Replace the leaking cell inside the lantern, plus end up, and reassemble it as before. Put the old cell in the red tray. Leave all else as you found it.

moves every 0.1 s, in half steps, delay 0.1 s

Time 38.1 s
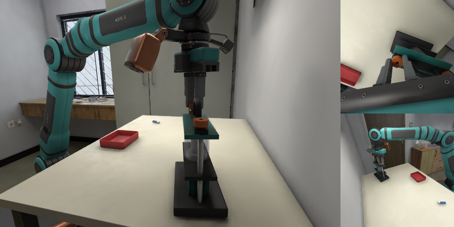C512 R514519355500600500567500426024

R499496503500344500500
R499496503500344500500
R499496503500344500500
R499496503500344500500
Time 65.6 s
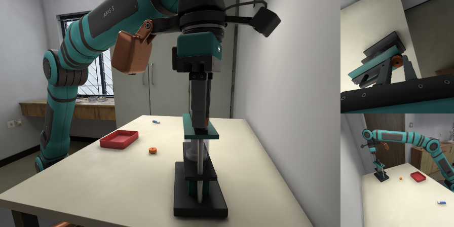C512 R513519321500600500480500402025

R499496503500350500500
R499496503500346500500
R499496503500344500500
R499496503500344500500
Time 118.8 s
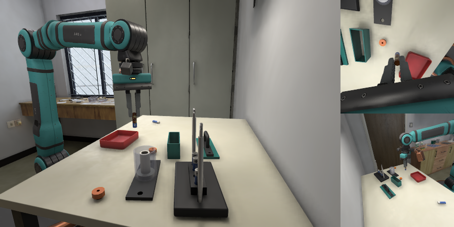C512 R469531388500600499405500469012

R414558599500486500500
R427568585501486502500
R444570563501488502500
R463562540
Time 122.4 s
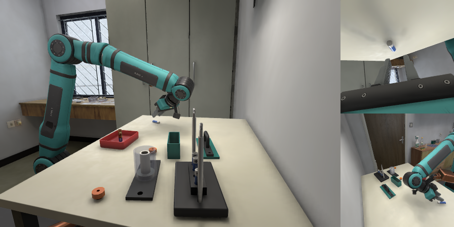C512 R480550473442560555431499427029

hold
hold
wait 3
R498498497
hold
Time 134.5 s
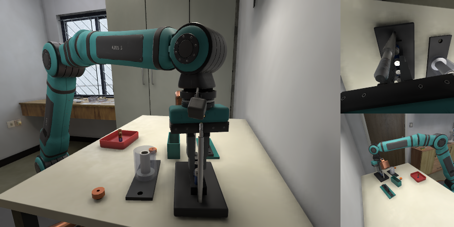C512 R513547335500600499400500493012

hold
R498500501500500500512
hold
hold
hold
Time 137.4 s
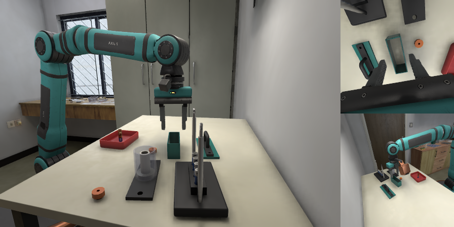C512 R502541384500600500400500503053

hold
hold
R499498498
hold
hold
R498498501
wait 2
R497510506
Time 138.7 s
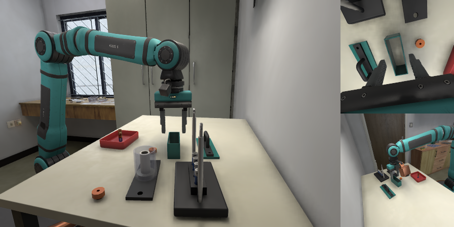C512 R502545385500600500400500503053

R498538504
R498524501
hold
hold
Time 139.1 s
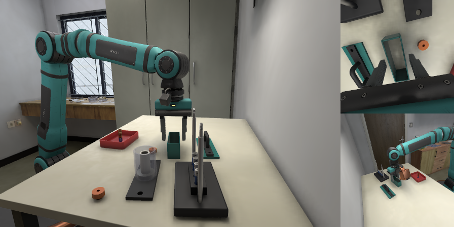C512 R502551386500600500400500503053

hold
hold
R498498501500500500482
hold
hold
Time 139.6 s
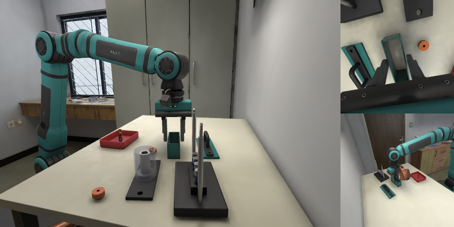C512 R502551386500600500400500503038

R498498501500500500496
R498488501
R498472501
R492444495
R483414487
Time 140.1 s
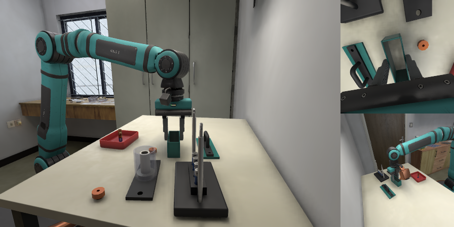C512 R502548386500600500400500503038

R473394470
R463384450
R461392426
R463410401
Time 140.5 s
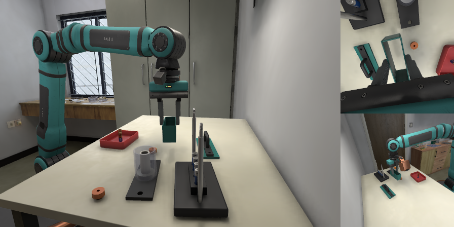C512 R498534381500600500400500503038

R471432380
R484456366
R501478360
R517498360
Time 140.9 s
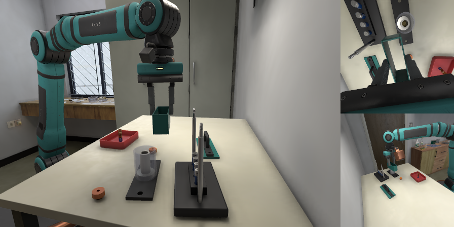C512 R494524360500600501400500503038

R533516371
R544530389
R556534418
R567528449
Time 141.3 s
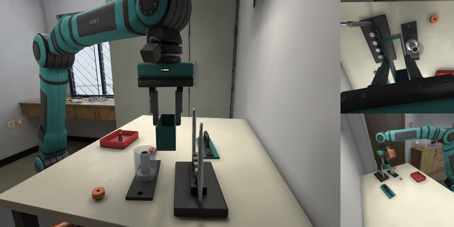C512 R500527341500600501400500504038

R574520475
R574516491
R560524500
R538540501
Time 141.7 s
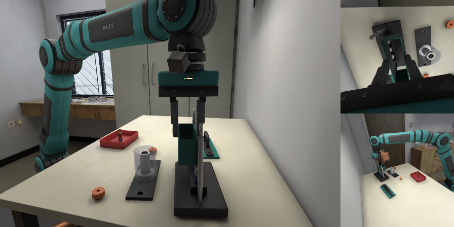C512 R511531338500600500400500503038

R517552502
R505554501
R502542503
R499526503500502500500
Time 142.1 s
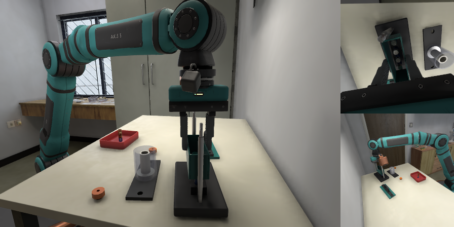C512 R513538337500600500400500504038

hold
hold
R499498503
hold
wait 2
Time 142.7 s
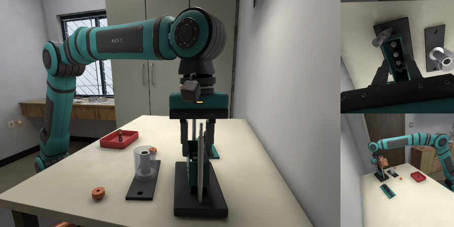C512 R513541337500600500400500504038

hold
R498496504
R499496505
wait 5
R498498501
R500500500500498500500
R500506500
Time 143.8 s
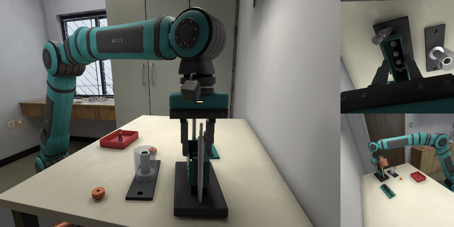C512 R513541338500600500400500504038

R499510503
R499512503
R498512504
R499512503
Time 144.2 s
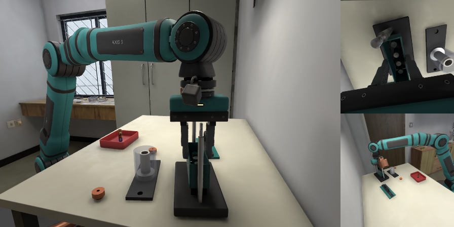C512 R513543338500600500400500503038

R499512503
R499512503
R499512503
R498512501
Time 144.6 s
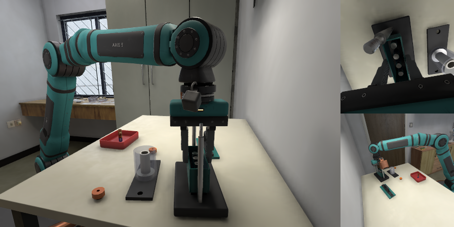C512 R514545338500600500400500504038

hold
hold
hold
R499500503500500500515
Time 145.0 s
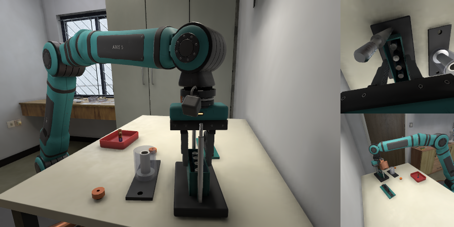C512 R513547338500600500400500503038

hold
R499498503
hold
R499490503
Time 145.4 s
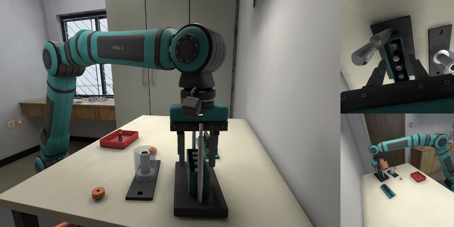C512 R514547338500600501400500503053

R499476503
R497458502
R493444504
R481442507
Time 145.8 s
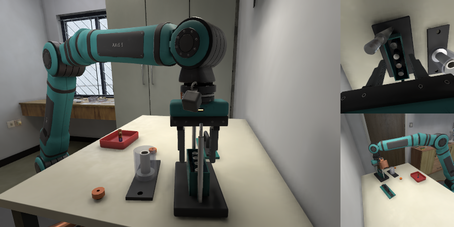C512 R513542338500600501400500503053

R461450513
R433466521
R405482528
R385498533500500500517
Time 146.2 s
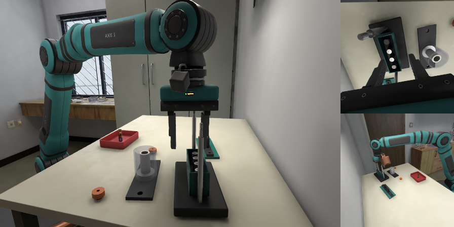C512 R505537340500600501400500503053

R379508534
R388514534498500501500
R410514528
R435510520
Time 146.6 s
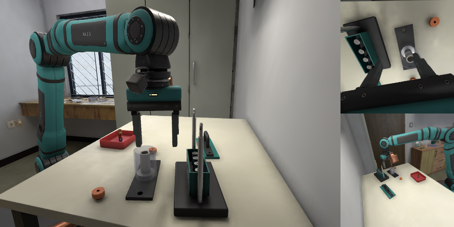C512 R488539345500600500400500503070

R463506512
hold
hold
hold
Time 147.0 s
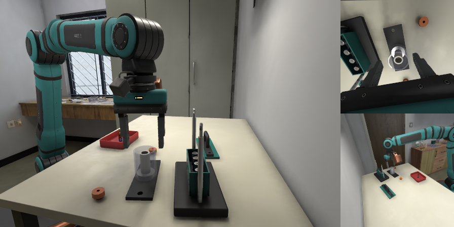C512 R484540346500600500400500503070

hold
R498512508
R498530513
R498560513
R499580510499502498500
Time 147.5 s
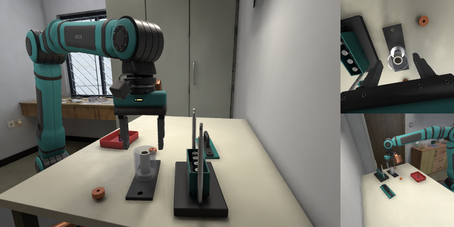C512 R484542347499600500400499503070

R499586505
R499578503
R499564503500500500500
R499550503
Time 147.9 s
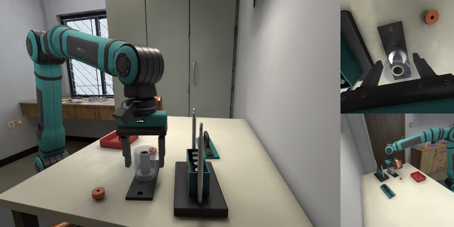C512 R484555348500600500400500504070

R499532503
hold
hold
hold
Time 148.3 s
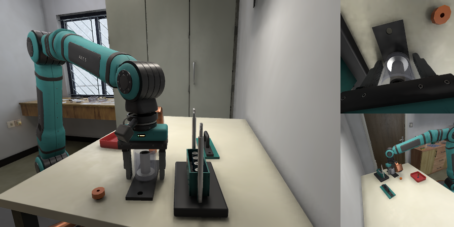C512 R484561348500600500400500504070

hold
R499496503500500500478
hold
hold
hold
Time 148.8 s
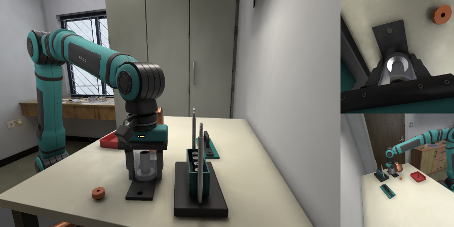C512 R484561348500600500400500504056

R498488501
R498470501
R501440502500500500490
R504408500
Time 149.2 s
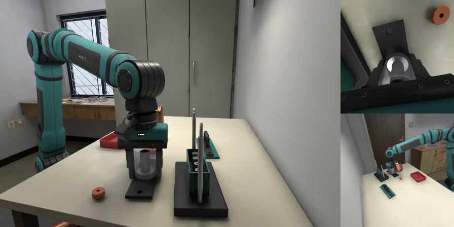C512 R484558347500600500400500504055

R511380498
R519364496
R531358493
R544358488
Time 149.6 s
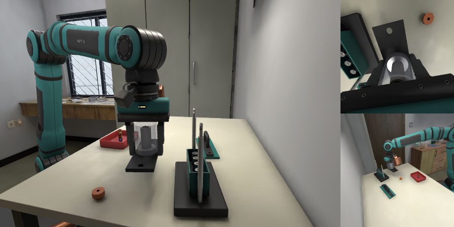C512 R486539347500600500400500504055

R560364483
R575374477
R590390472
R602410468499500498500
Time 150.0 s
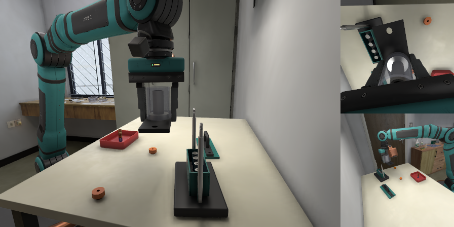C512 R497519343499600500400499504055

R603442470
R589476473
R566506482
R538524489
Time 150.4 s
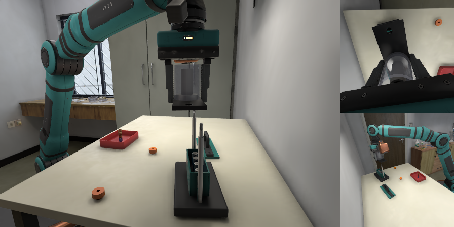C512 R511513338500600500400500504055

R517526497
hold
hold
hold
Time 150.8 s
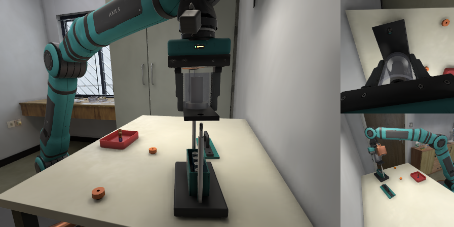C512 R513517338500600500400500504055

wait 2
R499498503
R499500503500498500500
R499504503
R499506503
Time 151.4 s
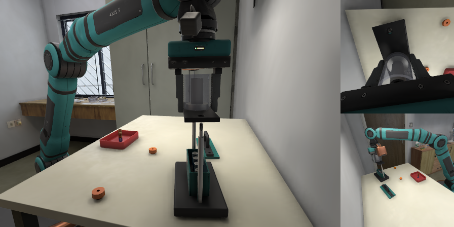C512 R513517338500600500400500503055

R499510503
R499510503
R499512503
R499512503
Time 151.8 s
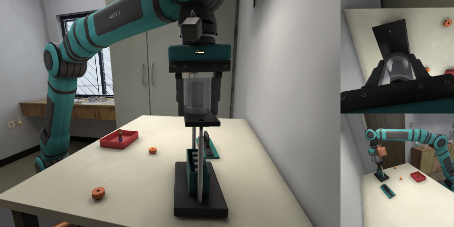C512 R514519338500600500400500503055

R497512502
R497512502
R497512502
R499512503
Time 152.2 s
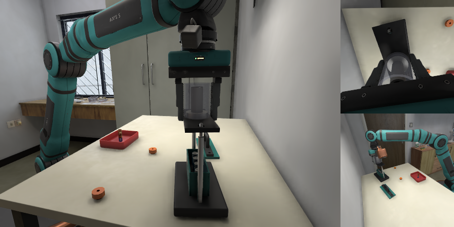C512 R513522337500600500400500503055

R499512503
R499512503
R499512503
hold
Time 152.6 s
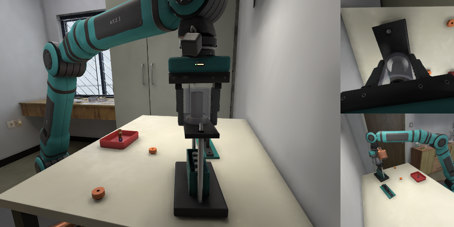C512 R513525337500600500400500503055

hold
hold
hold
R499514503
R499534503
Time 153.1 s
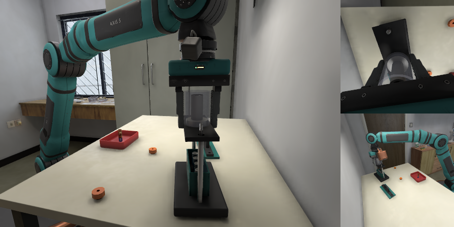C512 R513525337500600500400500503055

R499558503
R498570504
R498570504
R498564504
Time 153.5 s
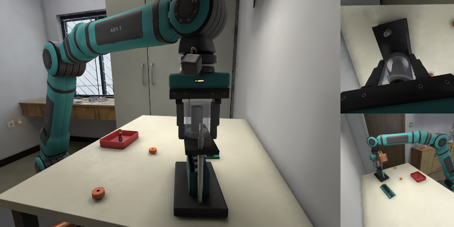C512 R514534337500600500400500503055

R498548501
R498536501
R498520501
hold
